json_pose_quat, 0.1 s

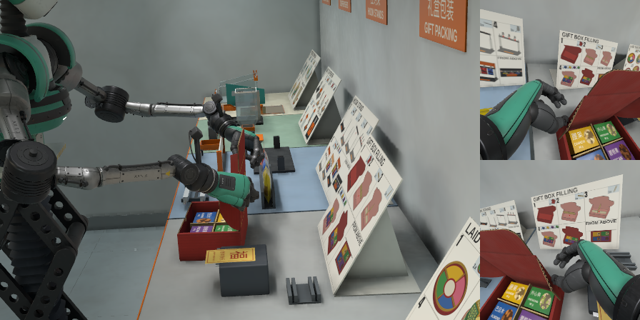R 522 -175 179, 12 76 -64, 98 -20 -4, 20, tips 15 29 125, 24 63 126, 7 65 126, -10 42 63, -21 40 57. L 569 120 180, -12 -76 -64, -99 11 5, 22, tips 14 -27 124, 25 -63 127, 7 -65 126, -10 -41 63, -21 -40 57. Base. Camera 426 -1728 697, 6 96 -26, 99 -8 -6
{"right": {"position": [0.522, -0.175, 0.179], "rotation": [0.283, -0.706, -0.568, -0.315], "gripper": 0.020, "thumb": [0.015, 0.029, 0.125], "index": [0.024, 0.063, 0.126], "middle": [0.007, 0.065, 0.126], "ring": [-0.010, 0.042, 0.063], "little": [-0.021, 0.040, 0.057]}, "left": {"position": [0.569, 0.120, 0.180], "rotation": [0.329, 0.611, -0.670, 0.264], "gripper": 0.022, "thumb": [0.014, -0.027, 0.124], "index": [0.025, -0.063, 0.127], "middle": [0.007, -0.065, 0.126], "ring": [-0.010, -0.041, 0.063], "little": [-0.021, -0.040, 0.057]}, "base": [0.000, 0.000, 0.000]}

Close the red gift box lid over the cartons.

{"right": {"position": [0.519, -0.172, 0.179], "rotation": [0.280, -0.698, -0.577, -0.319], "gripper": 0.045, "thumb": [0.015, 0.017, 0.125], "index": [0.023, 0.077, 0.125], "middle": [0.006, 0.077, 0.125], "ring": [-0.010, 0.042, 0.064], "little": [-0.021, 0.039, 0.060]}, "left": {"position": [0.566, 0.117, 0.180], "rotation": [0.329, 0.603, -0.676, 0.266], "gripper": 0.046, "thumb": [0.015, -0.016, 0.124], "index": [0.024, -0.077, 0.126], "middle": [0.007, -0.077, 0.125], "ring": [-0.010, -0.041, 0.064], "little": [-0.021, -0.039, 0.059]}}
